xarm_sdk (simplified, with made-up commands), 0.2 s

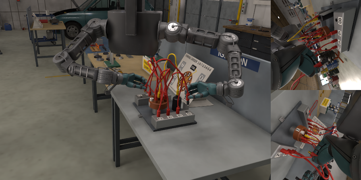R 368 136 1032, 6 96 -29, -100 5 -4, 10, tips 16 37 124, 20 62 126, 4 61 126, -12 56 121. L 428 369 1032, 53 -82 -24, 84 55 -2, 9, tips 16 -34 123, 22 -58 125, 5 -58 125, -13 -56 122. Base. Camera 1501 315 1500, -90 -18 -39, -20 98 2
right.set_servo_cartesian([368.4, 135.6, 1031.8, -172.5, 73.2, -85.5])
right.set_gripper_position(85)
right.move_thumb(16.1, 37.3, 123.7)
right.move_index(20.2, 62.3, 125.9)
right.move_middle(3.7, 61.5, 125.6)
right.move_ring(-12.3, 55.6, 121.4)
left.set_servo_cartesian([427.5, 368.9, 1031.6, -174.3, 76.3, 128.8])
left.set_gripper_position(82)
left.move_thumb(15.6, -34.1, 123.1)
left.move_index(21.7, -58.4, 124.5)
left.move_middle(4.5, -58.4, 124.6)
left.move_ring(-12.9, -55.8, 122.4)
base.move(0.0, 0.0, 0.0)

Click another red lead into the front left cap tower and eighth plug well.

right.set_servo_cartesian([333.9, 132.4, 1038.4, -160.0, 78.7, -66.6])
right.set_gripper_position(0)
right.move_thumb(17.3, 58.4, 115.8)
right.move_index(19.9, 47.3, 120.8)
right.move_middle(4.2, 53.8, 122.5)
right.move_ring(-12.3, 55.4, 121.4)
left.set_servo_cartesian([394.0, 388.9, 1038.1, -187.2, 83.0, 108.7])
left.set_gripper_position(0)
left.move_thumb(17.2, -52.4, 116.1)
left.move_index(20.8, -48.0, 120.4)
left.move_middle(4.7, -53.6, 122.5)
left.move_ring(-12.7, -55.0, 121.8)
